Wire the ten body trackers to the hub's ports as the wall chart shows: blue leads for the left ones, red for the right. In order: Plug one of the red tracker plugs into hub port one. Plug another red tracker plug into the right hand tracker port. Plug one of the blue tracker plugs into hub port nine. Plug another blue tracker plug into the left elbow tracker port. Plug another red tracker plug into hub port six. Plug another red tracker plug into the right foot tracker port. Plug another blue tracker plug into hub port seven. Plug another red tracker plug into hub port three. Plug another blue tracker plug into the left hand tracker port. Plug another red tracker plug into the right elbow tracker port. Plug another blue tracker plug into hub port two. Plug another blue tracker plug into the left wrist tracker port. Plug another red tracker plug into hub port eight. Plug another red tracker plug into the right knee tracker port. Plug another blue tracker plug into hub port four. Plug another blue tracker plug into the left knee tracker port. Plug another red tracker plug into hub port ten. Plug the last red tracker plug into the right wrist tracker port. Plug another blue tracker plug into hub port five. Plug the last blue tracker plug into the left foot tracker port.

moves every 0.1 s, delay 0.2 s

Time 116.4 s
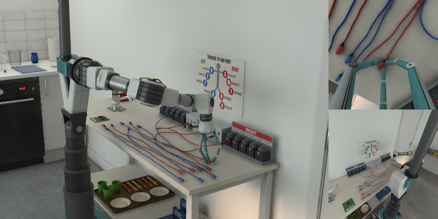C517 R556706728509600497573495568016t500485699i511507699m487508700e488606667

R499502499t500514495i484490493m518489492
R499498500m511491495
R499492500500499499500t500513496i488490494m507491496
R501485500500495499500
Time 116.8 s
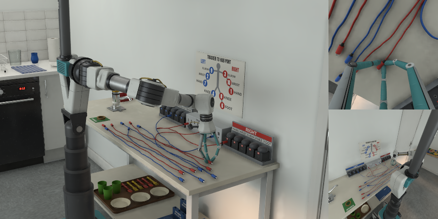C517 R556706727509600497573496568008t500486698i507506698m495506697e488606667

R502477500500490499500t500511497i492490496m504492498
R505471502500481500500t500510497i495491497m501493499
R508466504500473500500
R511462504499467499500m502493498
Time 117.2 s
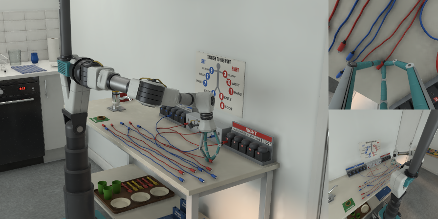C517 R557702727510599497569495573008t500485699i507505698m494505698e487605666

R513461504499464499500t500511497i495491497
R514461503499462499500
R516463501499462499500t500512496i496491497m501493498
R522471497500462499500e506493505
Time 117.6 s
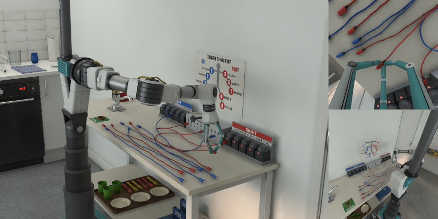C517 R561690729511599500539495592009t500485699i507505698m494505698e487603666

R529479492500463499500e509494509
R537491486500463499500m500493499e514494514
R543499481500464499500
R547505478500464498500
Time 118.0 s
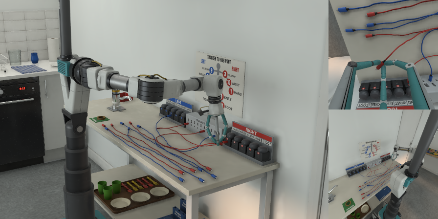C517 R569682728510599505498495600009t500485699i508505698m494505698e489601668

R549506477500465498500
R549508477500465498500
R548509478500467498500
R542514484500472498500
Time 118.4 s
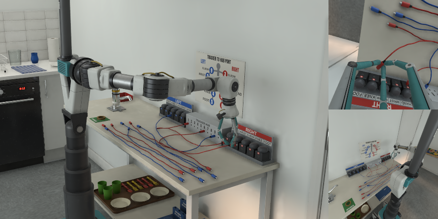C517 R585683721509599509459495591009t500485699i507505698m493505698e496601676

R535519490500479498500
R526525498499487498500t501513495i494490496m501491498
R520527504499493499500t501512496i496491497m500493499
R513523507t501511497
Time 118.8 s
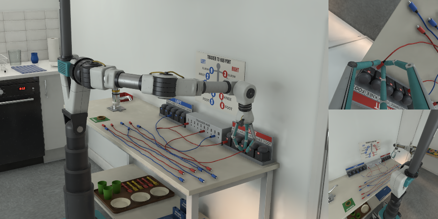C517 R599689716506599512434495575009t500485699i507505698m493505698e504604690

R507518506t501511497
R502510503t501512496
hold
hold
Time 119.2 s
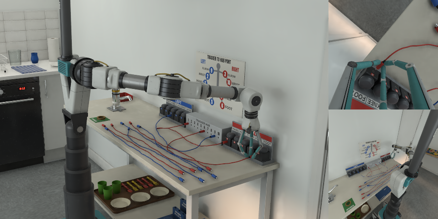C517 R604697718506599512431495572009t500485699i507505698m493504698e508608698

hold
hold
hold
hold
hold
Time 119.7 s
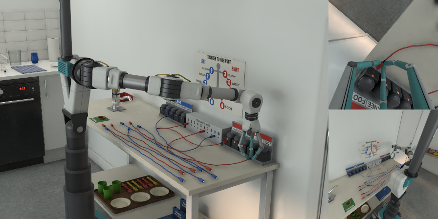C517 R604698718506599512431496572009t500485699i507505698m493504698e508608698

R497497501
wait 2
R500497502t501519493i489486494m508488496
R502497504500499500500t501526489i480480488m517482490
R503498506t501527489m517482490
R502498506t501527489i481480488
R501498504t501527489
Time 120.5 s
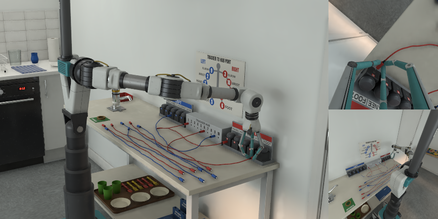C517 R605697719506599512431496572007t500485698i506504698m494504698e509608701

R501497503
R501497503501499497500t501528489i482479488m515482491
R500497504503498495500
R500497504504497494500
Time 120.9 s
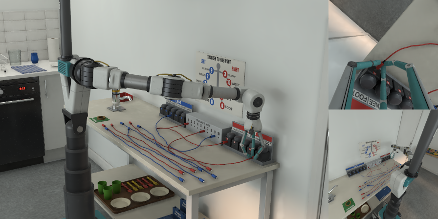C517 R607697720506599512430496572006t500486698i506504698m494504698e510609704

R501497505505497493500t501531486i478476485m517480489e497499488
R502497506504497493500t501535484i474474482m521478486
R503497507504497493500t501538482i470472479m524476484
R504496508504497494500t501533485
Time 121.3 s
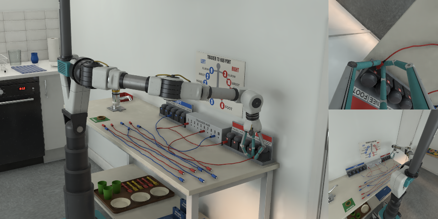C517 R607697720511598516428497570006t500486698i506504698m495504698e507608697

R505496509504497494500t501533485m523476484
R505496510t501533485m522476485
hold
Rt500532486i464479478m533479478
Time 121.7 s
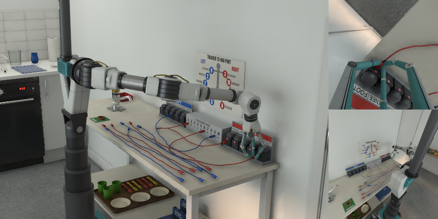C517 R608697720516597519426499568006t500486698i507504698m496504697e506608694

hold
hold
hold
hold
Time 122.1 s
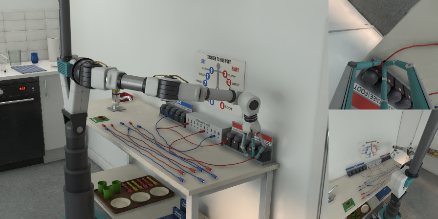C517 R609697721517597520426499567005t500487697i507506698m499505697e506608694

R499496506
R497496505t500523491i472482485m524482485
R495496504t500508497i490494496m509494496
R494497503t500499500i501500500m500501500
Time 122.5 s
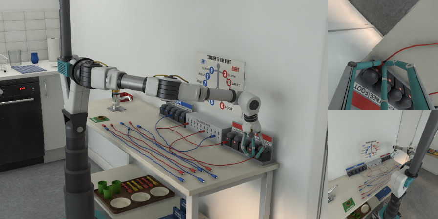C517 R609697721517596520426499567005t500487697i507506698m499505697e506608693

R494497502i501501500m499501500
R494497501t500499500i502501500m499502500
R494495500m499501500
R493491500i501501500
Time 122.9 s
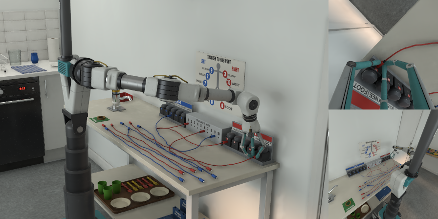C517 R608697722518596520426499567009t500484698i508506698m497506697e505608691

R491481497t500502499
R488471494500501500500t500500499i502501500m498501500
R484465491500506501500t500496501i506503501m490504501
R478465489500512501500i507503501m488504502
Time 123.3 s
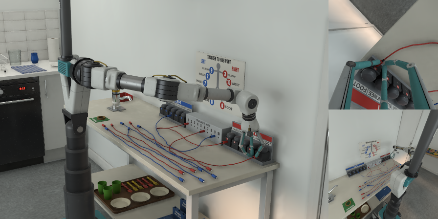C517 R606694721518596521426499567011t500484697i510507698m496507697e503606687

R474473486499522502500t500498502i506502501m490503502
R470482484499530503500t500499501m494501501
R469491483499536504500
R468496483499539504500
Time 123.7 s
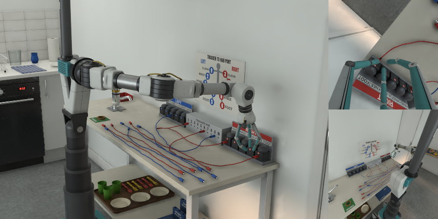C517 R600684717520597517437499578026t500480699i517510699m484511699e496603676

R468498483499541504500
R468498483500542504500i501500500
R468498482501542504500
R469498482501542505500
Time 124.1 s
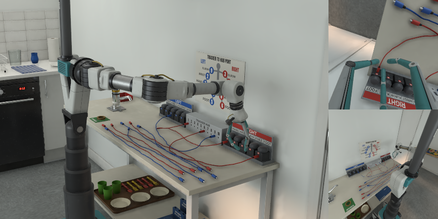C517 R591683710521598507475498597028t500480699i517510699m482511699e489603668

R469498481501542505500
R469498482502542504500
R469498482502542504500
R469498481503542503500
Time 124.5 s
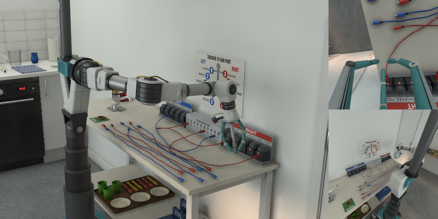C517 R581683704517598499522497597029t500480699i518510699m482511699e484603663

R469498481503541503500
R470499481503541503500
R470504481503537503500
R470510481503532502500
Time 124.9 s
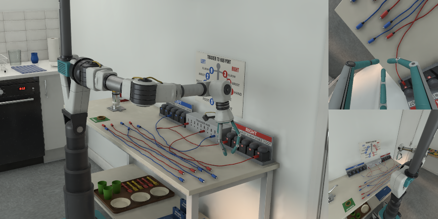C517 R571683697513599495563495577029t500480699i518510699m482511699e478603658

R471521482502522501500
R473529484501513501500
R479529487
R485523491500503500500
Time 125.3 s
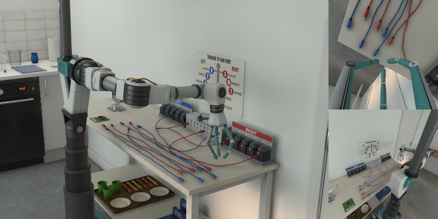C517 R562687691509599495585495552029t500480699i518510699m482511699e472603653

R490514495
hold
hold
hold
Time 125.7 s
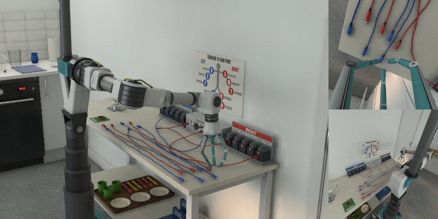C517 R557695688508599494587495548029t500480699i518510699m482511699e470603652

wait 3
R500498501
R500499501
R500499501
hold
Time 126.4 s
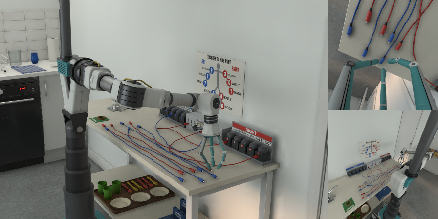C517 R557695688508599494587495548029t500480699i518510699m482511699e470603652

hold
R499503500
R499508500
R499515500
R499520501500501500500
